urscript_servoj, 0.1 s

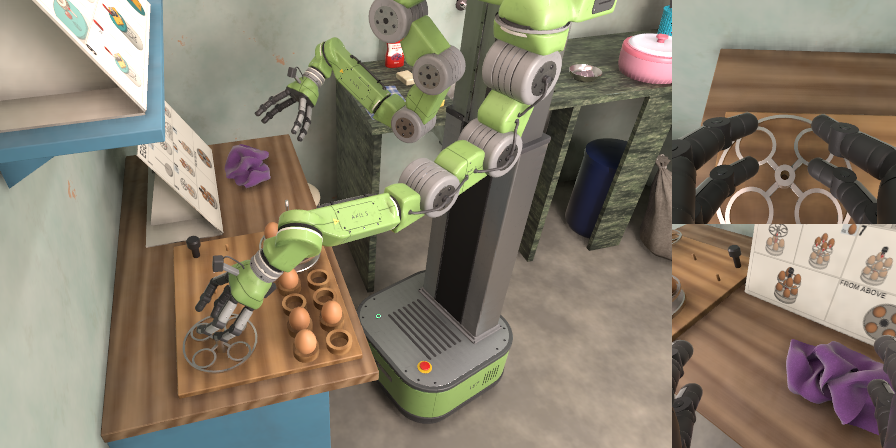R joints 70 -49 57 112 103 -127 73, 360 -346 162, 81 20 -55, 25 -97 0, 126, tips 18 -74 147, 18 74 147, -18 74 147, -18 -74 147. L joints 2 18 48 36 36 -68 85, 782 164 109, 69 -22 -69, -31 -95 0, 38, tips 18 27 147, 18 -27 146, -18 -27 146, -18 27 146. Torso joints 684. Base. Camera 930 852 884, -41 -65 -63, -84 54 -1
servoj([1.2211, -0.8564, 0.9881, 1.9624, 1.8014, -2.2099, 1.2772]) # right
rq_move(0) # right
set_thumb([0.018, -0.074, 0.147]) # right
set_index([0.018, 0.074, 0.147]) # right
set_middle([-0.018, 0.074, 0.147]) # right
set_ring([-0.018, -0.074, 0.147]) # right
servoj([0.0420, 0.3141, 0.8384, 0.6262, 0.6292, -1.1900, 1.4852]) # left
rq_move(178) # left
set_thumb([0.018, 0.027, 0.147]) # left
set_index([0.018, -0.027, 0.146]) # left
set_middle([-0.018, -0.027, 0.146]) # left
set_ring([-0.018, 0.027, 0.146]) # left
set_torso([0.684])
set_base([0.000, 0.000, 0.0000])

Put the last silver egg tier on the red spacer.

servoj([0.0378, 0.3129, 0.8201, 0.6245, 0.6169, -1.1606, 1.4756]) # left
set_base([0.000, 0.000, -0.0001])
